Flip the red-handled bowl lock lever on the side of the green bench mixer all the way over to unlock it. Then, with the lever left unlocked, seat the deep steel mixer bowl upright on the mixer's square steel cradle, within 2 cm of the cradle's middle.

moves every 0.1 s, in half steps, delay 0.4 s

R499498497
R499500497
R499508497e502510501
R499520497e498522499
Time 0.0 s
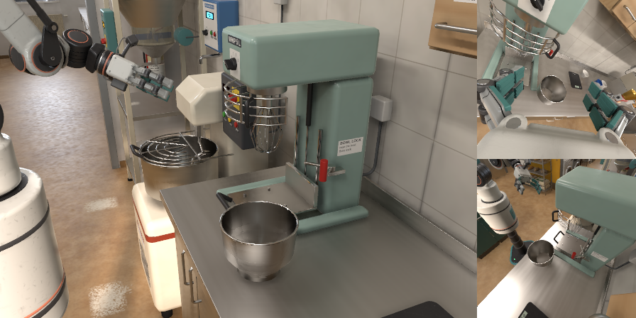C525 R454576515589545498515467407120e352465456

R499530497e498534496
R499536497e500540500
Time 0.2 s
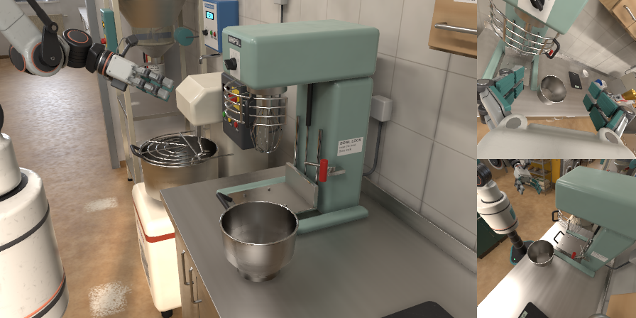C525 R454576515589545498515467407120e352465456

R499544497e506542509
R499550497e513540516
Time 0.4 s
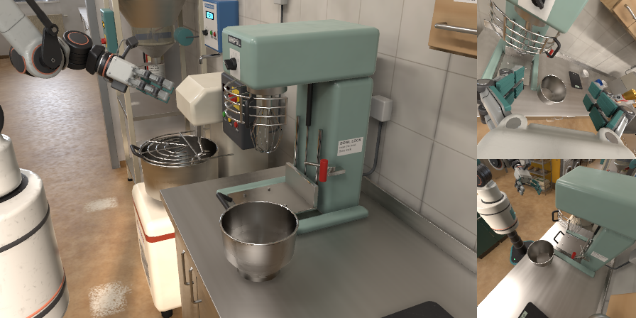C525 R454577515589545498515467407120e353465456

R499544497e509540511
R499538497e500540500
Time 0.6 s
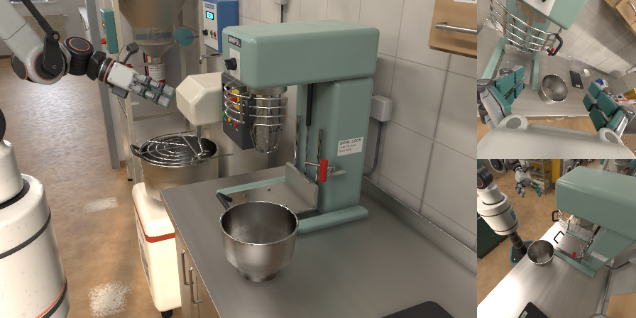C525 R454581515589545498515467407120e353469457

R498538496e500540500
R499536497e498540499
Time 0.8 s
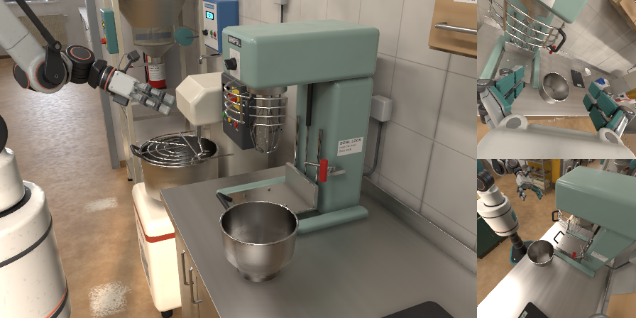C525 R454587515589545498515467407120e353474457

R500536500e498540499
R499536497e498540496
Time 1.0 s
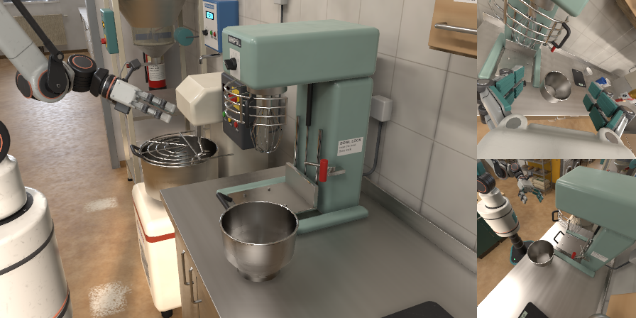C525 R454592515589545498515467407120e355478459

R499538497e500540500
R499536497e498540499
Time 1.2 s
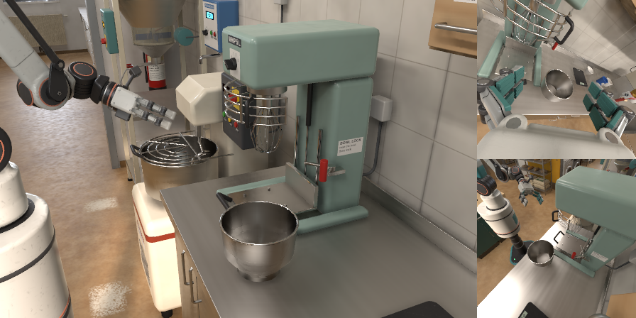C525 R454596515589545498515467407120e355483459

R498536499e498540499
R499538497e502540501
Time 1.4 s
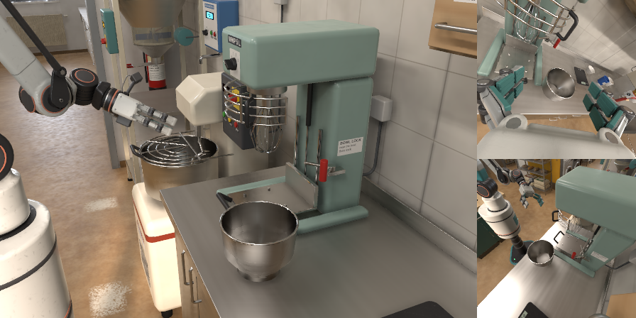C525 R454601515589545498515467407120e354487459

R499540497e502540501
R499538497e500540500
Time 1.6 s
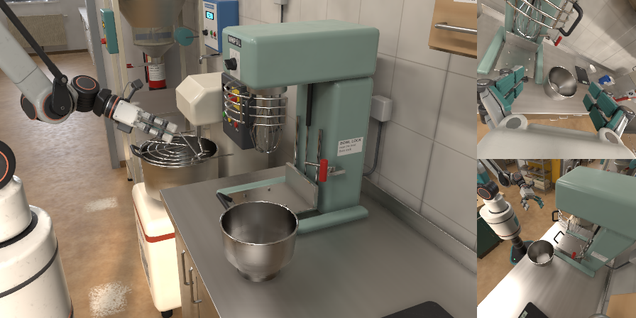C525 R454605515589545498515467407120e354491459

R499536497e498540496
R499536497e498540496
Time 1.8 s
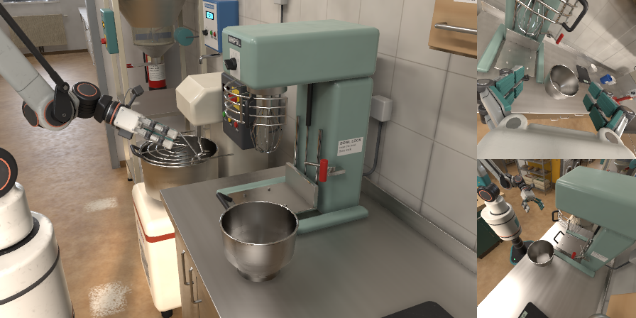C525 R454610515589545498515467407120e354496458

R499538497e500540500
R498538499e500540500
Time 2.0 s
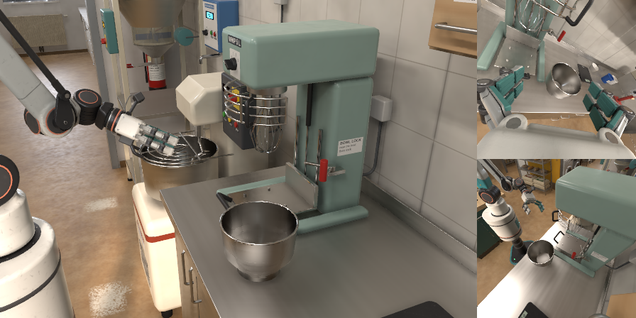C525 R454614515589545498515467407120e355500459

R498536499e498540496
R499530497e491540489
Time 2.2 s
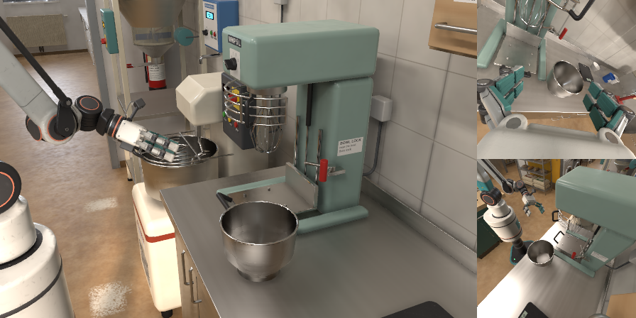C525 R454618515589545498515467407120e354505458

R499520497e486536481
R499508497e491520489
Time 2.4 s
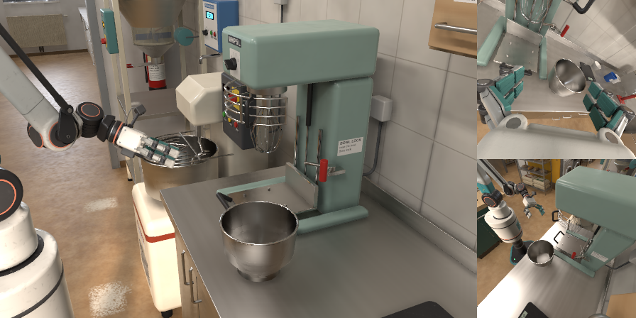C525 R454623515589545498515467407120e354509459

hold
hold
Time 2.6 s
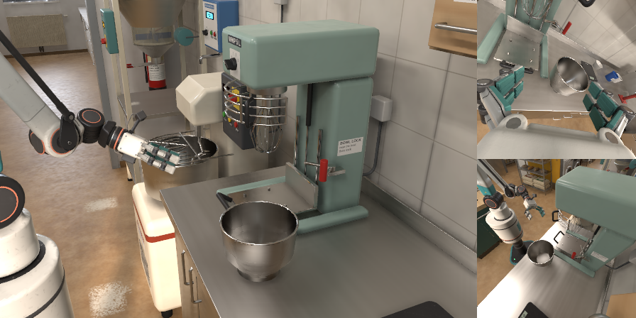C525 R454627515589545498515467407120e354514458

hold
R499500497
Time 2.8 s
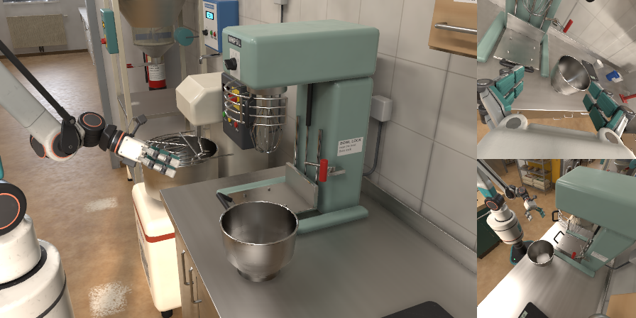C525 R454629515589545498515467407120e353518456

hold
R509502497504504505460
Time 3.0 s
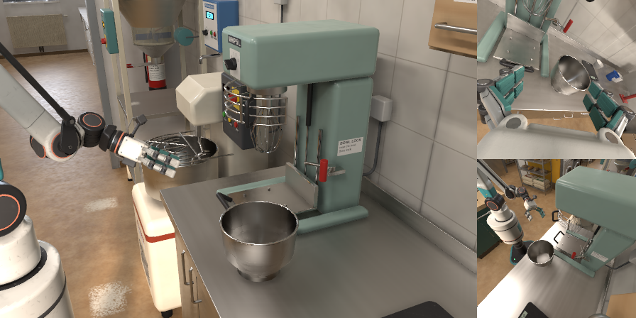C525 R454629515589545498515467407120e352519455

R527508497511512515460
R548516494520520524460
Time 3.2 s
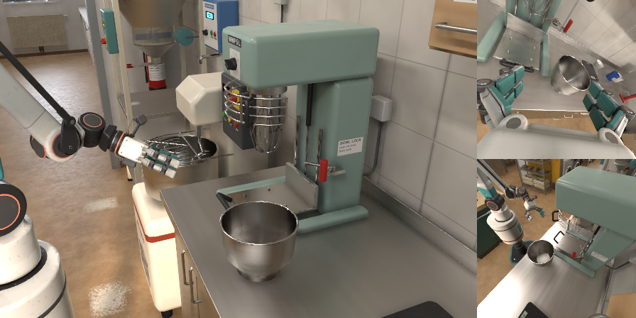C525 R454629515589545498515467407120e352518456

R564520491528528529500
R571520488533532533460
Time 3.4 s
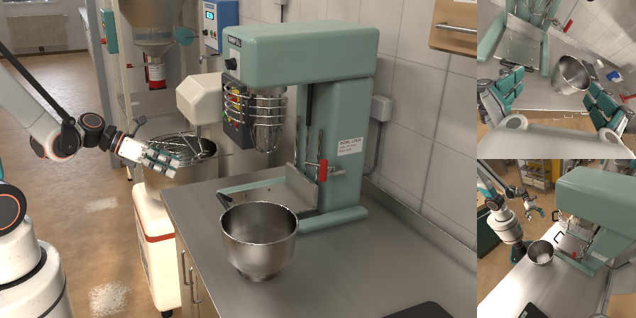C525 R454629515589545498515467407120e352518456

R569518484536534532460
R566514482538534529460
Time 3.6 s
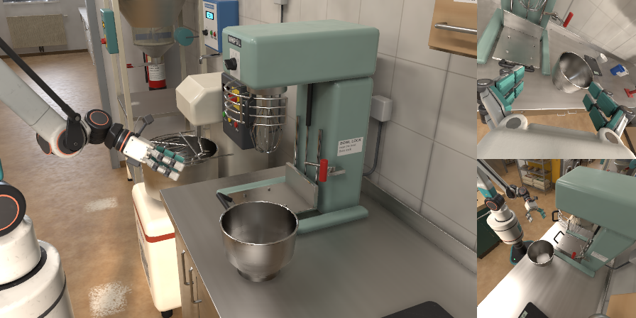C525 R458631515585552496512474404116e353518456

R566510482541536526460
R567508480540536523460
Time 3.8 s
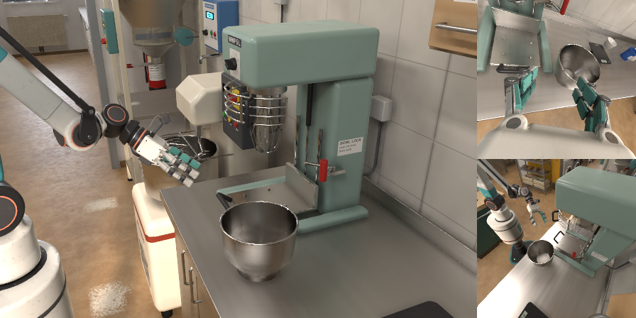C525 R466633514578562493503486401079e355518459

R566504482541536521465
R566502482541538521500
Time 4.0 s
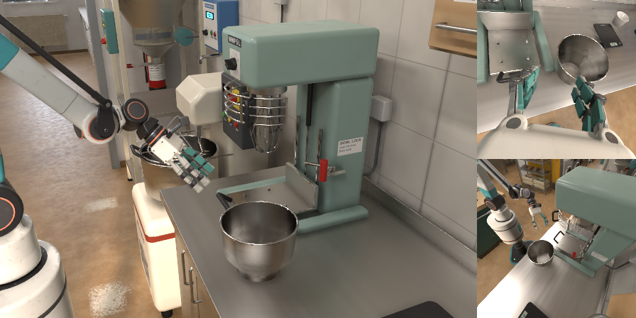C525 R474636512569572493490500400067e358519461

R565500484541538518500
R568498486541538518500
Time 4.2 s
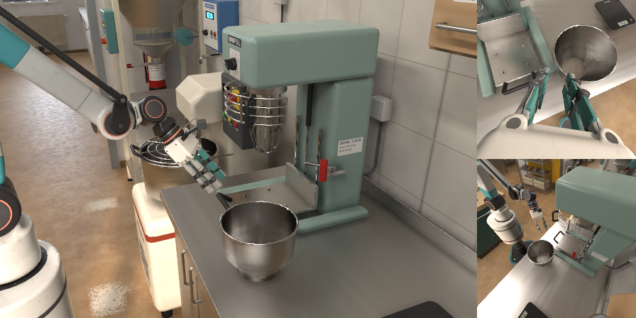C525 R481637510561579496476514404032e362519463

R568494489541540518500
R568492493540540516500
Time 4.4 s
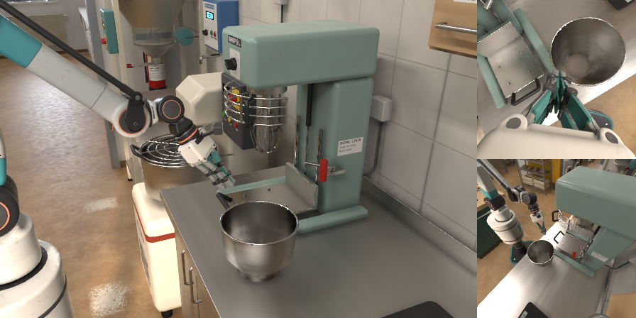C525 R489638509554584501461526412000e367520465

R569490499539540514500
R573488504539540517500
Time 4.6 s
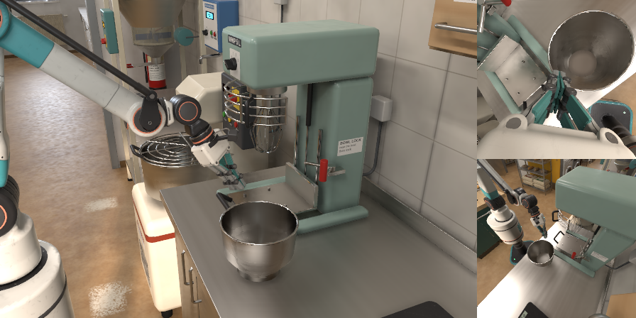C525 R496638507548588508446536424000e373520466

R577486512538540519500
R580482521537540521500
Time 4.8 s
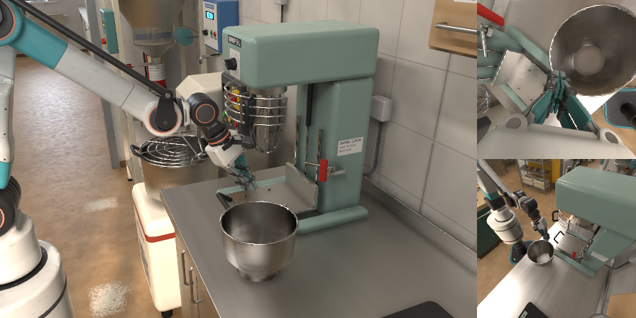C525 R505638506543589515433542439000e379522466

R583480531536540522500
R583480538531538522500
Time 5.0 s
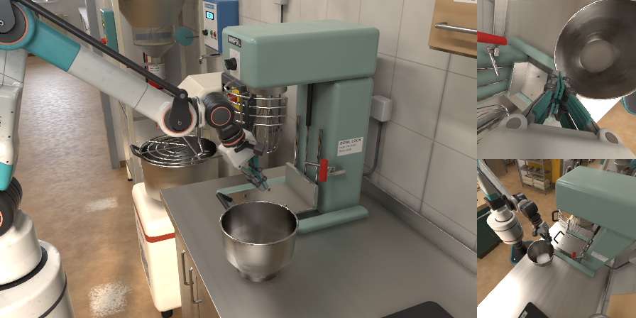C525 R513637506540589521422546457000e385524466

R577482543528534519500
R559484541521528515500
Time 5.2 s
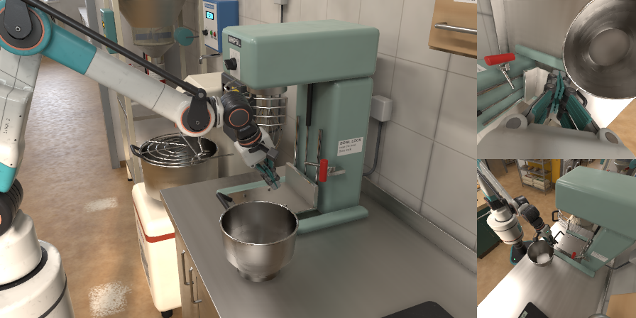C525 R522635508537588528413544477000e393526467

R542486531514518512500
R521490519508510506500
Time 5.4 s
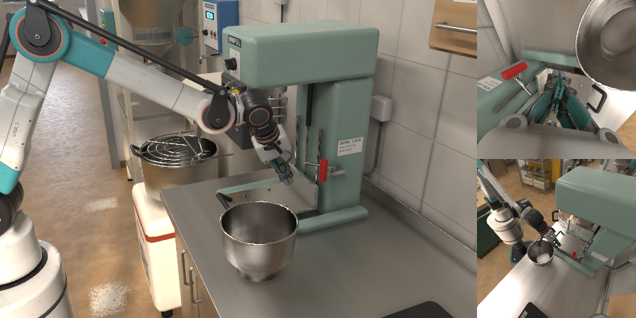C525 R532634512534588535407537496000e401530468

R505494506
R497496501
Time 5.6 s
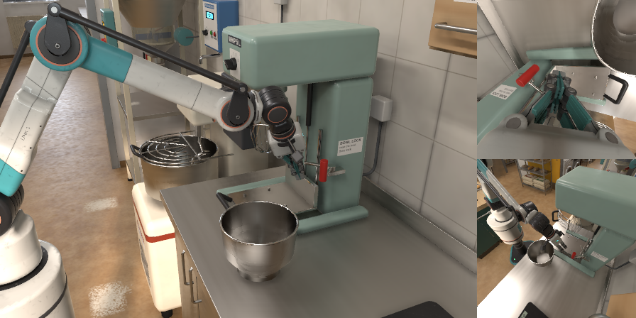C525 R540632517532587539405530511000e408535469

hold
R498496499500500500500
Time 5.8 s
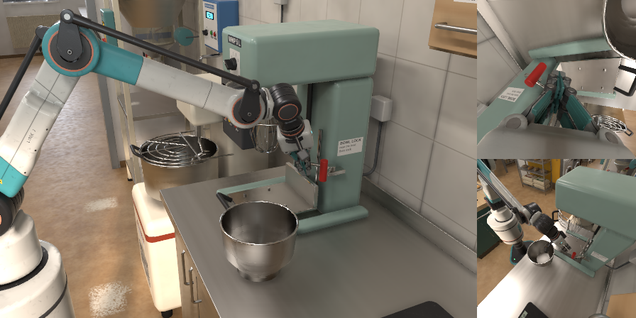C525 R544631520530586541405525518000e413538470

hold
hold
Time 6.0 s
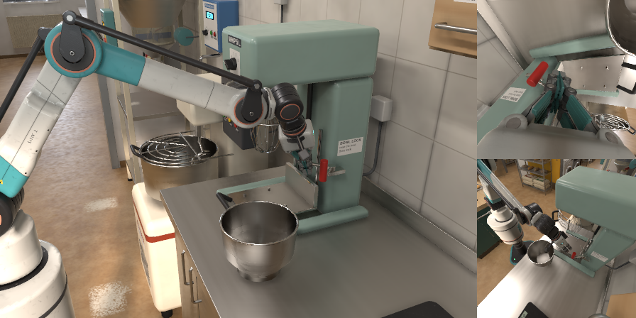C525 R545631520530586541405525519000e414538470

R496496499
hold
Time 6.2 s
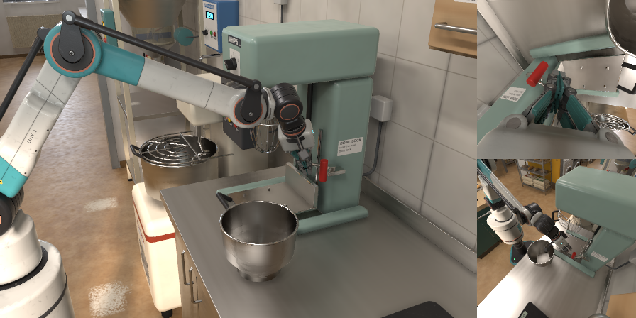C525 R545631520531586541405525519000e414538470

R494494498
R494494498
R494494498
hold
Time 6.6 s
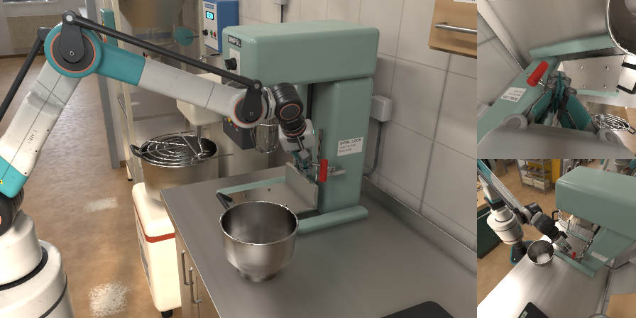C525 R545631520530586541405525519000e414538470

hold
hold
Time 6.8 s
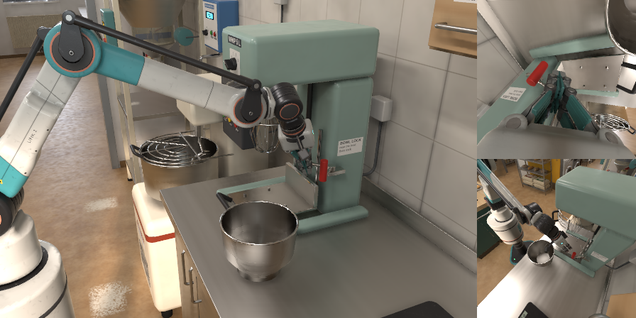C525 R544631520530586541405525519000e414538470

R519496504
R541498504
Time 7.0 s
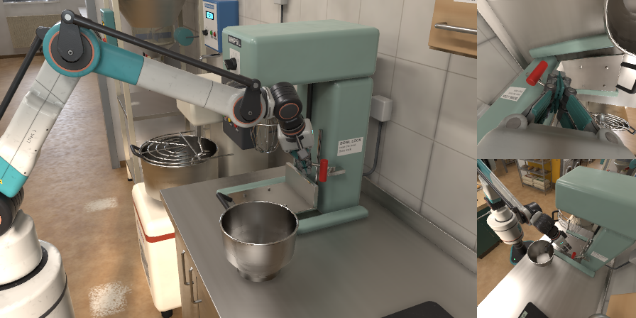C525 R544630520530586541405525519000e413538470

R551500496
R552498487
R555494487
